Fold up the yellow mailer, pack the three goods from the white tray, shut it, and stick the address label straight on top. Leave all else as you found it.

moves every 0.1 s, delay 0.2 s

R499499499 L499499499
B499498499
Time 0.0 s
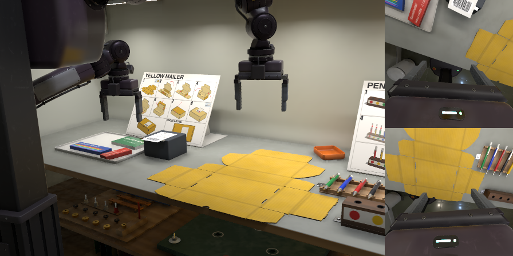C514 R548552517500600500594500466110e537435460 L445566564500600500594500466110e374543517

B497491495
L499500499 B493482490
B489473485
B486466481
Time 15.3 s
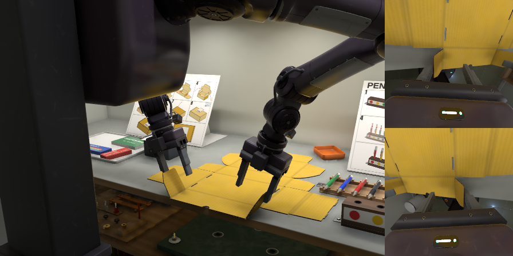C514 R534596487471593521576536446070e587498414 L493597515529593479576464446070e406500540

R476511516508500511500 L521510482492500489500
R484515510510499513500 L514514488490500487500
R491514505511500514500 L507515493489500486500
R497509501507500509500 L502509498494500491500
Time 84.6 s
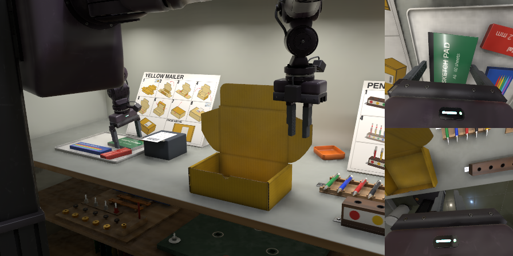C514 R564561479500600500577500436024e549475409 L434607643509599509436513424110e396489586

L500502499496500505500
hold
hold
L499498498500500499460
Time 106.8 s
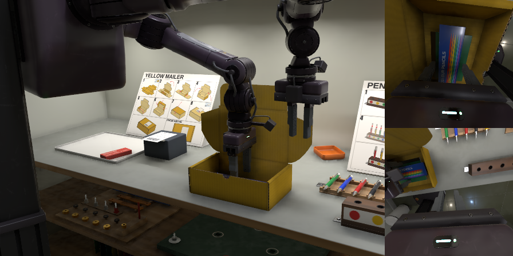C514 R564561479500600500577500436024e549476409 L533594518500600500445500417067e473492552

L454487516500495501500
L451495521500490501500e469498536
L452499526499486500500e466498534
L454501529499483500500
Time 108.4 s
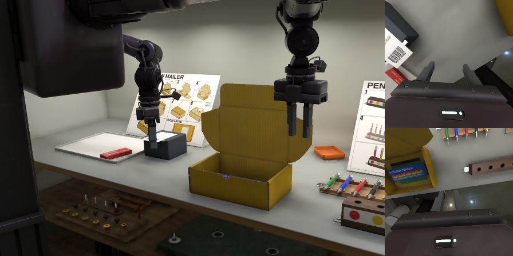C514 R564561479500600500577500436024e549475409 L464588567500600500522500403071e398486587

L467505541500486500500
L467505541500485500500
L467505540500485500500
L466506540500486500500
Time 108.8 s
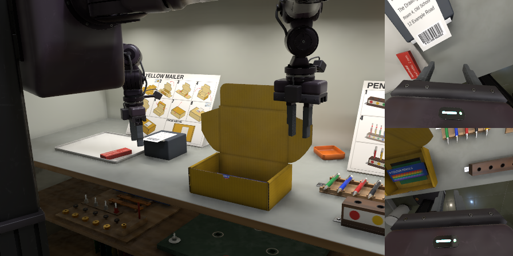C514 R564561479500600500577500436024e549475409 L449591585500600500543500410071e383484582

L467507540501487500500
L470514537501489500500
L475521531500492500500
L486515518
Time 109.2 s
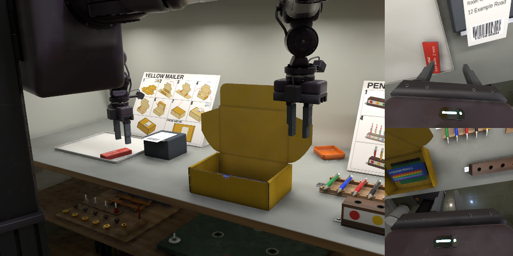C514 R564561479500600500577500436024e549475409 L435594601500600500559500420071e377483580

L496504506501499500500
hold
hold
hold
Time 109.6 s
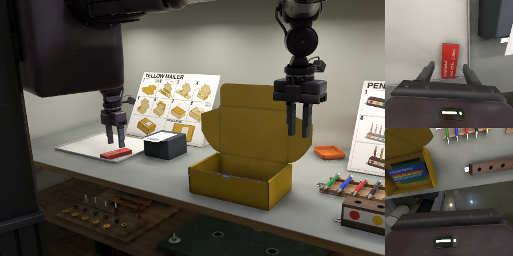C514 R564561480500600500577500436024e549476409 L428600610500600500565500424071e377484580

hold
L500499498
L501499497
hold
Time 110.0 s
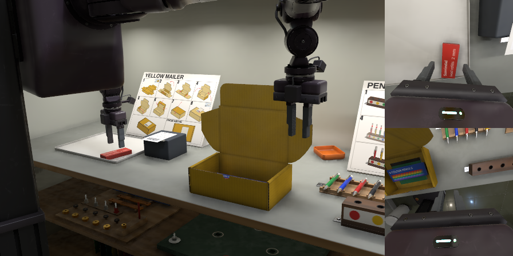C514 R564561479500600500577500436024e549475409 L428600610500600500565500424071e377484580

hold
hold
L496508500
L492517501500499500500
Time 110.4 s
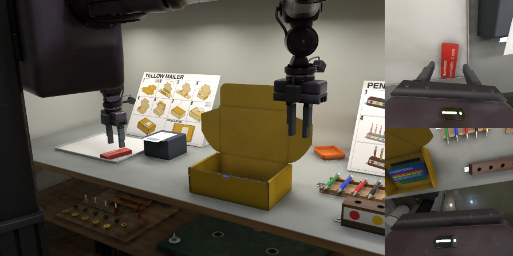C514 R564561479500600500577500436024e549475409 L429600609500600500565500424071e377484580

L494521500
L498519499
L500511499
Le507500503
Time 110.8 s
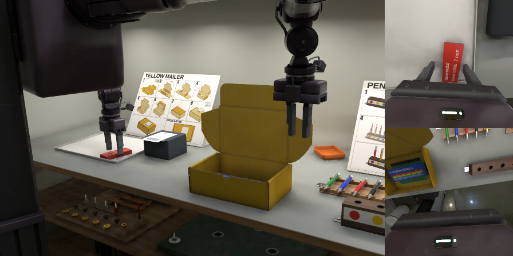C514 R564561479500600500577500436024e549475409 L426607610500600500566500425071e379486581

L499499498
L500498499500500500460
L499499499500500500460
L500499499500500500460
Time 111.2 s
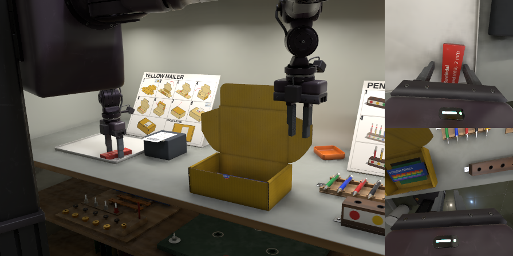C514 R564561479500600500577500436024e549476409 L426609610500600500566500425071e381486582

hold
L500499499500500500460
L500499499501500500460
L500499499501500500460
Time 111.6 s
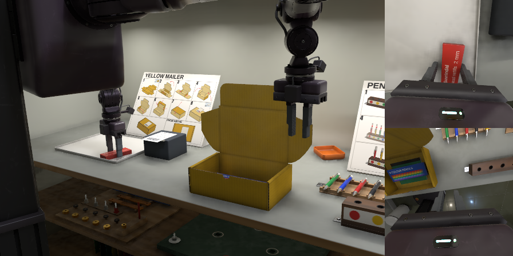C514 R564561479500600500577500436024e549475409 L426609610500600500566500425045e382486582

L500499499500500500490
L499499499500500500490
L500499499500500499490
hold
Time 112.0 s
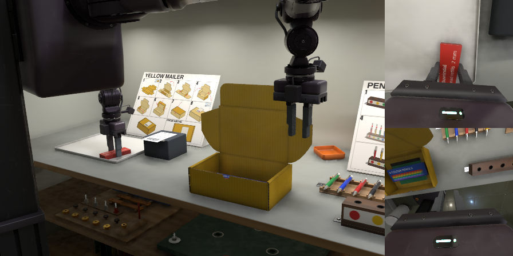C514 R564561479500600500577500436024e549476409 L426609610500600500566500425043e382486582

hold
hold
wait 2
L499476499
L500453498
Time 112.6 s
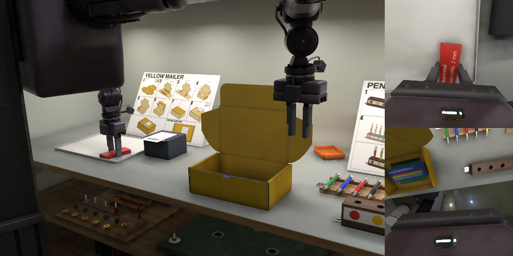C514 R564561479500600500577500436024e549476409 L426609610500600500566500425043e381486582

L501444496
L503448492500501501500
L514465479500507501500
L526484466500514501500
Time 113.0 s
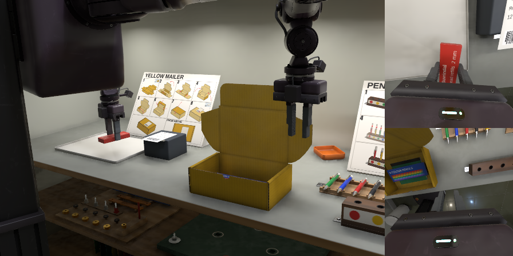C514 R564561479500600500577500436024e549476409 L427590609501600501566500425043e373482578

L533495459500517501500
L533498456499517500500
L533498455499517500500
L532498455500517500500e531503513
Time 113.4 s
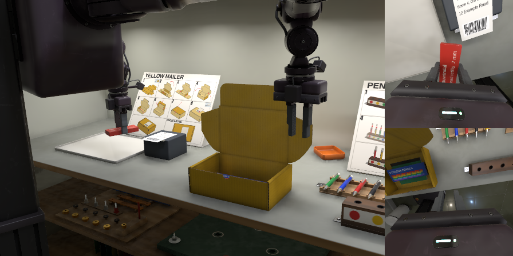C514 R564561479500600500577500436024e549476409 L439584595500600500549501413043e374481578

L532498456500517500500
L533498457500516499500
L533499456500516500500
L533499456500517500500
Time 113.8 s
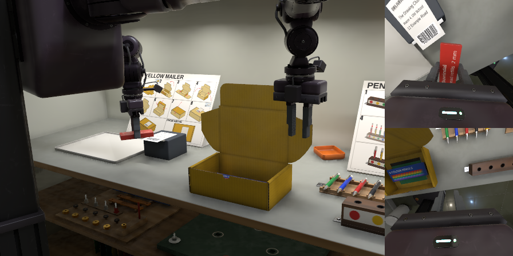C514 R564561479500600500577500436024e549476409 L457584574500600500522500402043e390484585

L532499456500517500500e550506504
L533498457499517500500e553504500
L535498459500516500500e555504496
L537499461500515499500e556505490
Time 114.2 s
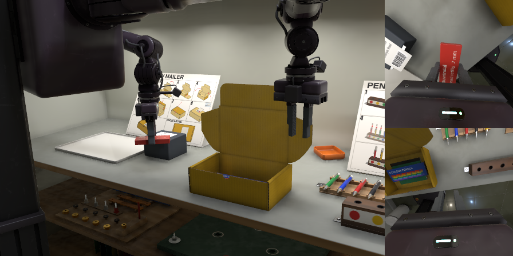C514 R564561479500600500577500436024e549476409 L472583556500600500496500400043e412486587

L540499464500513499500e554506486
L542499467500512500500e553504482
L543500469500512500500e552503477
L543500469500513499500e550495474
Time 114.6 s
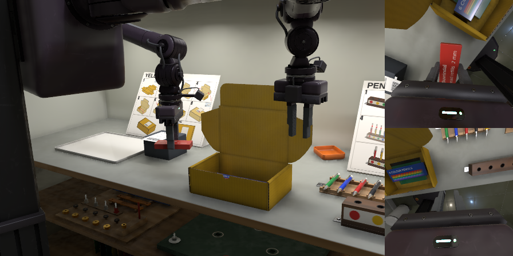C514 R564561479500600500577500436024e549475409 L491583541500600500475500403043e436489582

L543499469500513499500e548492470
L543499469500512499500e545494466
L543500470500512500500
L544502472500512500500
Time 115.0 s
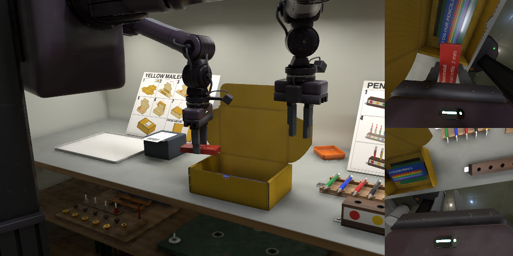C514 R564561479500600500577500436024e549475409 L511584528500600500457500410043e458486570

L545507477500509499500
L543512483500505499500
L526508491500502499500
L507502498500501499500
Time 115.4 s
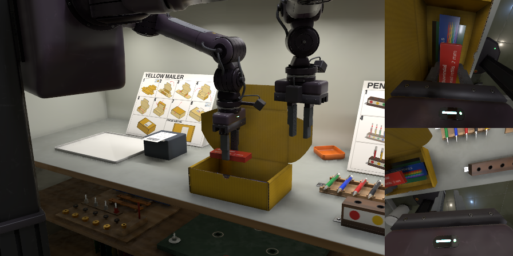C514 R564561479500600500577500436024e549476409 L532587518499600500445500416043e473489553

L498499502
hold
hold
hold
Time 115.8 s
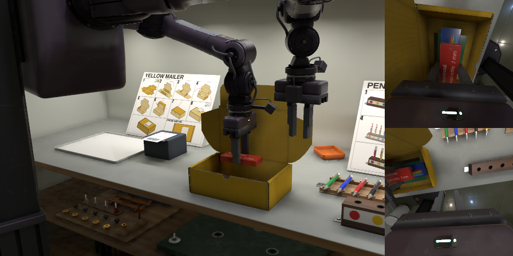C514 R564561479500600500577500436024e549476409 L534588518500600500444500417043e474489551

L499500500
L498500501
L497500502
hold
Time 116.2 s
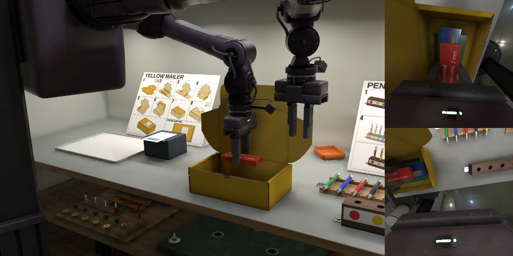C514 R564561479500600500577500436024e549476409 L534588518500600500444500417043e474489551

hold
hold
L499511499
L499524500
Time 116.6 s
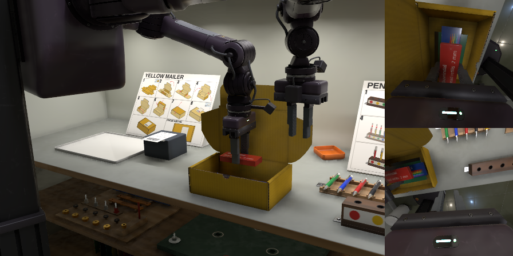C514 R564561479500600500577500436024e549476409 L534588518500600500444500417043e474489551

L498529500
L498527500
L498519500
L498510501500500499511
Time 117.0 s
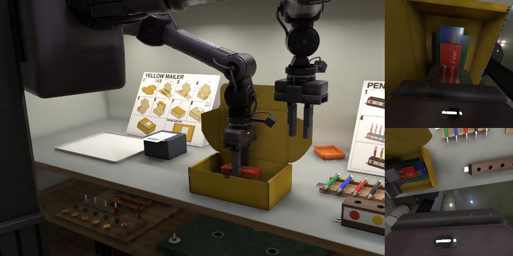C514 R564561479500600500577500436024e549476409 L534598518500600500444500417043e475494548

L498504501
L498501500500500500500
L499499500
hold
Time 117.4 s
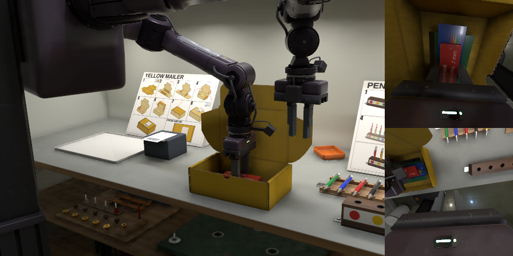C514 R564561479500600500577500436024e549476409 L534603518500600500445500417046e475498546

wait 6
L498499501
hold
L498499500
hold
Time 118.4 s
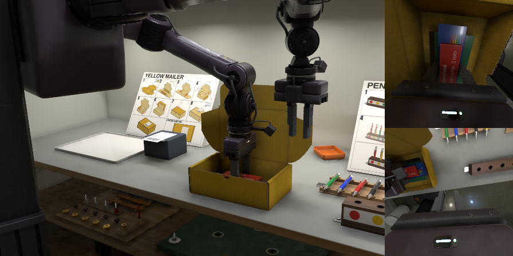C514 R564561479500600500577500436024e549476409 L534603518500600500445500417054e475498547

R498499501500499500500 L498495500
R497499506500493500500e501493509 L498476500e501485505
R495499512500486500500e502487516 L496458501500500500482e500474512
R494498515500483500500e502487518 L485455503
R495499514500484500500e501489517 L472462504
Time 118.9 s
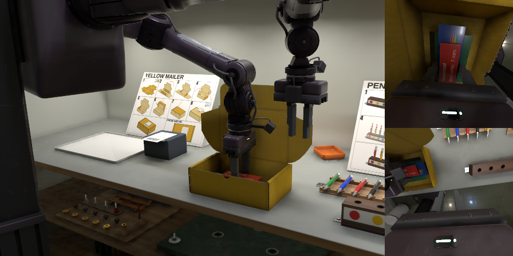C514 R564561480500600500580500439024e549474410 L534598518500600500444500417054e475495548

R496499509500491499500e500491511 L462470510500501500500
R498499502500497499500e500498505 L457475515500502500500
L457474519500503500500e474475532
L458474521500504501500e472470528
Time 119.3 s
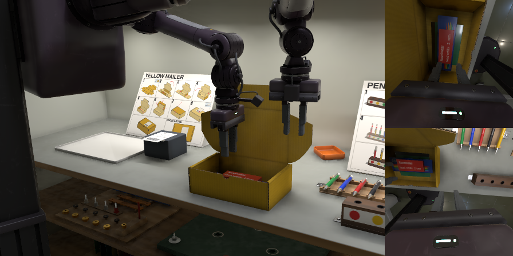C514 R562561485500600500591500458024e549469416 L521580521501600500444501417036e464484565

L459474522500504501500e470468525
L459474523499504501500e465472524
L459473524500504501500e462473522
L461475522500504501500e464474516
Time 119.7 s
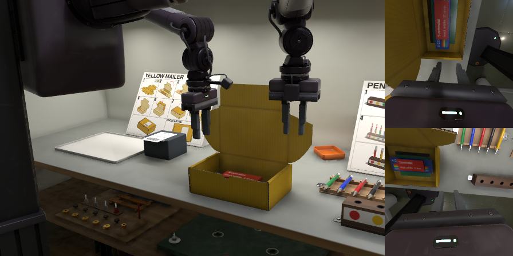C514 R563561485500600500591500458024e549469416 L503569529501600501439501421036e450470576

R498499500 L475485513e477484509
L491495504e493495502
hold
hold
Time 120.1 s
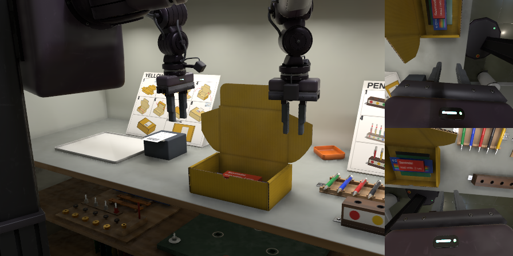C514 R562561485500600500591500458024e549469416 L490560536501600500436501423036e439463580

hold
hold
R498498500
R498498501
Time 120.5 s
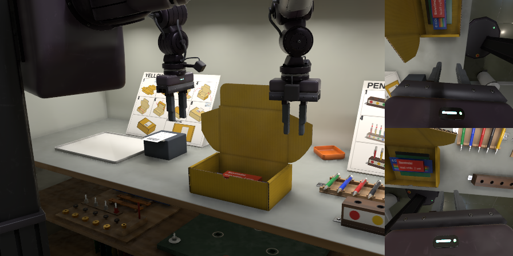C514 R563561485500600500591500458024e549469416 L491560536500600500436500423036e439462580

hold
hold
hold
hold
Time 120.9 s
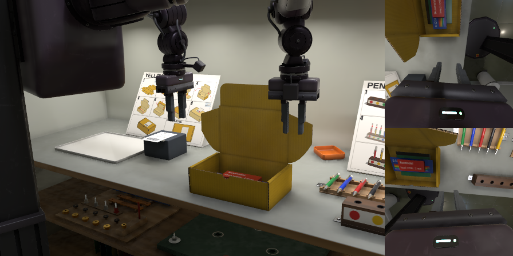C514 R562560486500600500591500458024e549469416 L490560536500600500436500423036e439463580

B500497503
B499489510
B499478520
B499467530
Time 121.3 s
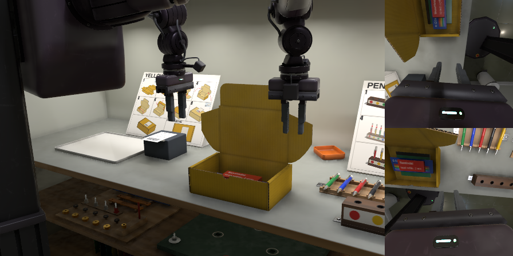C514 R562560486500600500591500458024e549469416 L490560536500600500436500423036e439463580

B499457539
B499450545
B499446549
B499444551
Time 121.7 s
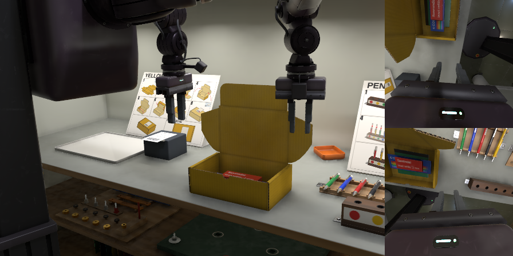C514 R569560486500600500595500470024e564469415 L491560527500600500446500416036e435462564

B499445551
B499449548
B499455542
R498499500 B499463534
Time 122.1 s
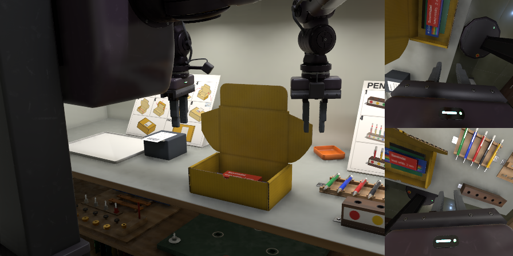C514 R577561488500600500599500485024e583469418 L494560516500600500459500409036e432463545

B499472526
B500484516
hold
hold
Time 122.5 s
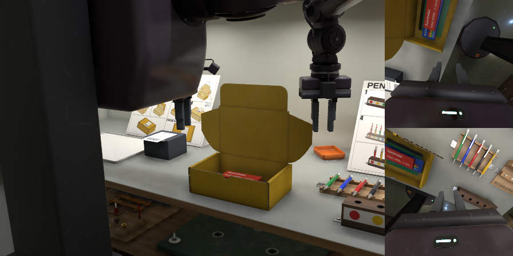C514 R581561489500600500600500493024e593469420 L496560511500600500467500406036e431463534

hold
hold
hold
hold
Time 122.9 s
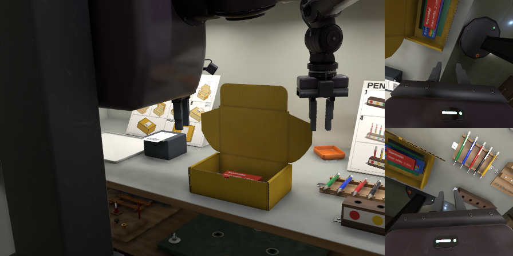C514 R580560490500600500600500493024e593469420 L495560512500600500467500406036e431462534

hold
hold
hold
R497496496501493500511e500494497 L491494520499503498500
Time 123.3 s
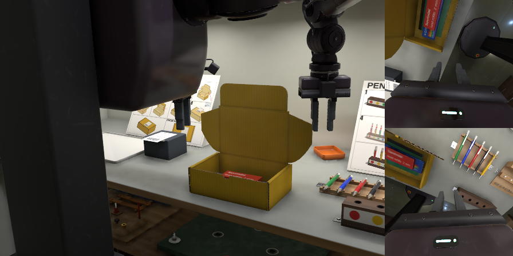C514 R581561489500600500600500493024e593469420 L496560511500600500467500406036e432462534

R496492492503486501500e501488489 L485489540498505496500
R495490490503483502500e502490485 L482487547497506495500
R495491490503483502500e502495486 L481488547497506496500
R496491491503483501500e502496486 L483488548497506496500
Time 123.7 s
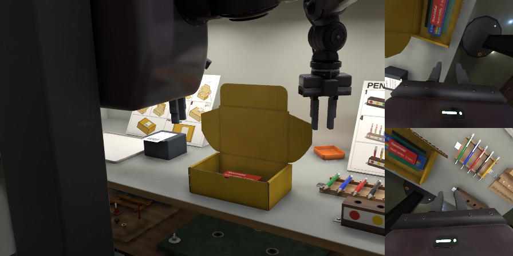C514 R580559487499600503600501506034e593466417 L491558522504600498462499407036e422462534

R497492491503483501500e501496488 L489488546498506496500
R497492491503483502500 L508491538498506495500
R497492492503483502500 L530495530497507495500
R498492495503484502500 L544499523497507496500
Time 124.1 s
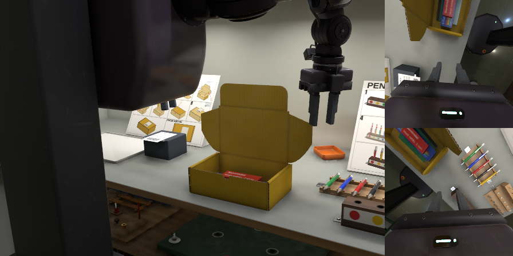C514 R578554483494600507593503536035e595464408 L486552544512599492453499412036e409462531

R499494501503484502500 L549502518498506496500
R500496512503483502500 L548512512499504497500
R500497524503483502500 L542521506500502498500e548510500
R500498530503483501500 L525523501
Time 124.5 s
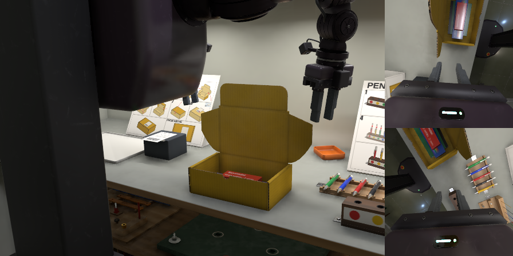C514 R578552485489599509581503558035e595463407 L506554554516598487445498417036e429464534

R500499532503483501500 L509521498
R499500533504484501500 L501520496
R498503533504485501500 L500517496
R496512534502490501500 L500510497
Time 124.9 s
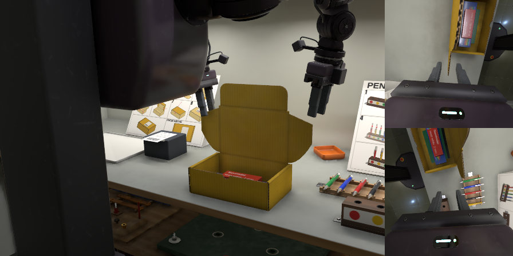C514 R578552497485598510566503575035e593462416 L514563555516598487444498417036e437467535

R495520534
R494522523
R495520508
R496519500
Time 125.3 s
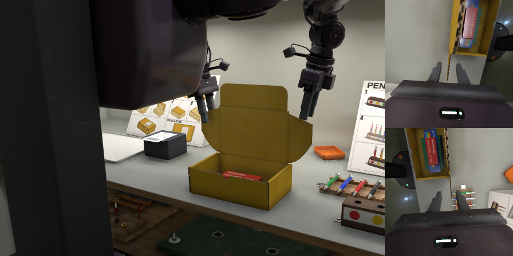C514 R576558512482598510556502583035e588465431 L514567554517598487444499417036e438470535

R496517499
R497510500
R499503500
R500500499
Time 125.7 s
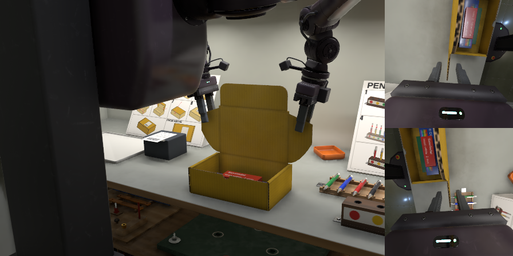C514 R574567513482598510556502583035e586471435 L514567554517598488444499417036e438470535

R499499498500500500465 L499500499500500500464
R499499498
hold
hold
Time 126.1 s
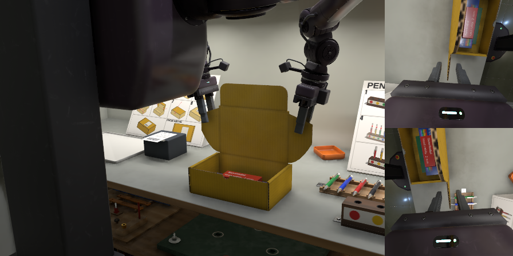C514 R574567513482598510556502583035e586471435 L514567554517598487444499417036e438470535

hold
hold
hold
hold
